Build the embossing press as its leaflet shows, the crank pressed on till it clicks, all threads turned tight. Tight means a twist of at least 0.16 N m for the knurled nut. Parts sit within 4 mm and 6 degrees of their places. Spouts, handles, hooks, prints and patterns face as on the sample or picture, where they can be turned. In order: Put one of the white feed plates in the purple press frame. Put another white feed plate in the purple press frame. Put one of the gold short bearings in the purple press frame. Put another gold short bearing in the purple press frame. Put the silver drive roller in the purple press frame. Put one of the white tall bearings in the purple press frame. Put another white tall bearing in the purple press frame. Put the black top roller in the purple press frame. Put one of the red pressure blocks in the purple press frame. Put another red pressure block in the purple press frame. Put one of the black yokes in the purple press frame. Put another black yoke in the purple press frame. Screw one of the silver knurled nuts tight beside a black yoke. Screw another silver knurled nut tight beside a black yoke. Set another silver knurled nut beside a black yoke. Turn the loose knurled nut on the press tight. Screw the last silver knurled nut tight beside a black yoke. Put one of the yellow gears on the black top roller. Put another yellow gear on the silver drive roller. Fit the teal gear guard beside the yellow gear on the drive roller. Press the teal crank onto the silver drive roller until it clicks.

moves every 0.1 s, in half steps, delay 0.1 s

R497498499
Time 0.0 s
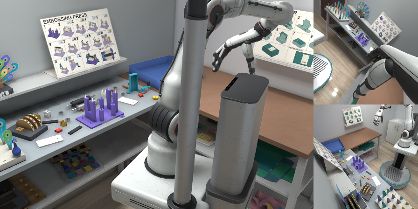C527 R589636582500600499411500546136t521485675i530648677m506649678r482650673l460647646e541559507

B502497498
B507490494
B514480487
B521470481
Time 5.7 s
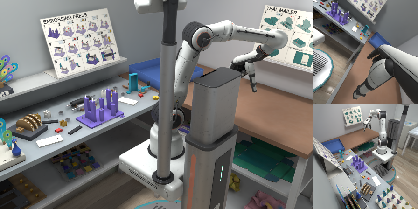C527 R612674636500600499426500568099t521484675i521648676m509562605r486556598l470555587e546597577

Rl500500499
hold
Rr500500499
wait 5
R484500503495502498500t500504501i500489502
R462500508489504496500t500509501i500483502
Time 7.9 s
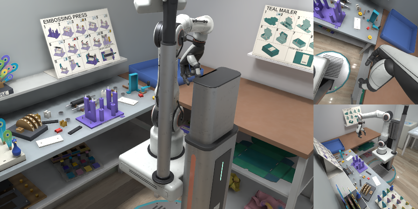C527 R551677647520587456454548575032t522527675i522600670m509562603r486557592l470556583e518592560

R387504518507514486500t501501497i500504501l500500501
R390504519509514487500t501515499i501487498m500500497r500501497l500501497
R393504515514514492500t500499498i500502500m500500501r499500500l500500501
R393502515519512494500t500500501i500499500m500499500r499500500l501500500
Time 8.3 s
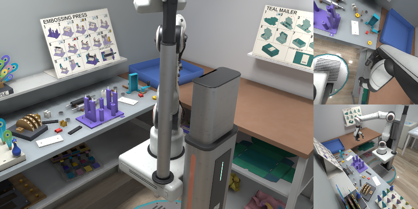C527 R527678651527587457468549581027t522532674i522599670m509562603r486558592l470556583e519593552

R392502514520512495500t500507500i501493498m500500497r500500497l501500498
R392502514521512497500t499495499i499504500m500500501r500500501l500500501
R395504515521510502500t496494496i499509501
R397504514523508507500
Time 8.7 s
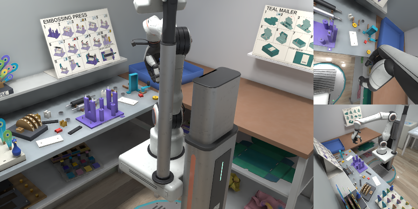C527 R504679655528591468478539590032t522529673i522603670m509561604r486557592l470556583e524594548

R398504513524506513500
R398502513522504519500
R399502515521504523500
R399504515522504525500t501499499
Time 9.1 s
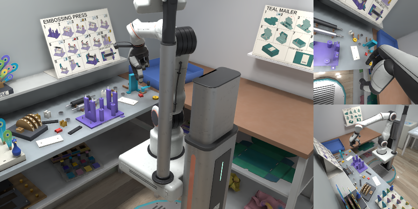C527 R481680659519597482479522595039t518524670i521609671m509562606r485557594l469556585e528594549

R403504513521504523500t503499499
R409504513521502521500
R431502512515502518500
R458502508510502513500
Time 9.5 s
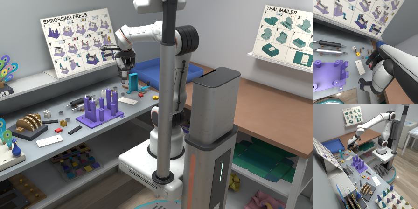C527 R460681662505600497478504598040t521524669i521609671m509562606r485557594l469556585e530594552

R483500506
R496500502502500504500
hold
hold
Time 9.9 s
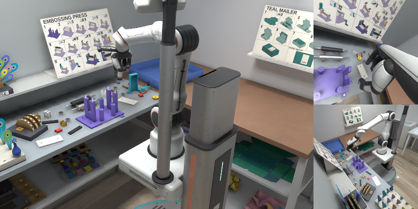C527 R456681663501600500479500598040t521524669i521609671m509562606r485557594l469556585e530594553

hold
hold
R503500501
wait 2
R502498499
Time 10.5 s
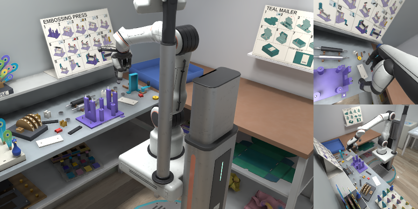C527 R456681663500600500479500598040t521524669i521609671m509562606r485557594l469556585e530594552

hold
hold
R508510507501506502500
R516522515499514503500
R528544527498528505500
